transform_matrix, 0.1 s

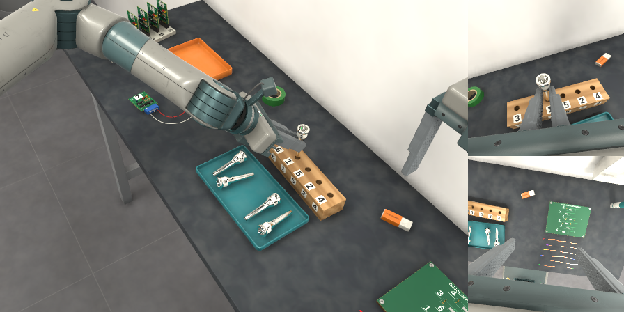R 707 -149 307, 0 0 -100, 0 -100 0, 128. L 738 186 96, 73 -14 -67, -19 -98 0, 14. Camera 253 -277 796, 38 54 -75, 84 -55 3
right matrix: 1.000 0.000 -0.002 0.707 0.000 -1.000 -0.001 -0.149 -0.002 0.001 -1.000 0.307; gripper: 0.128
left matrix: 0.656 -0.187 0.732 0.738 -0.126 -0.982 -0.138 0.186 0.745 -0.002 -0.668 0.096; gripper: 0.014

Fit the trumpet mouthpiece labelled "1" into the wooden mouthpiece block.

right matrix: 1.000 0.000 -0.001 0.707 0.000 -1.000 -0.001 -0.149 -0.001 0.001 -1.000 0.307
left matrix: 0.655 -0.187 0.732 0.739 -0.125 -0.982 -0.139 0.186 0.745 -0.001 -0.667 0.094; gripper: 0.000
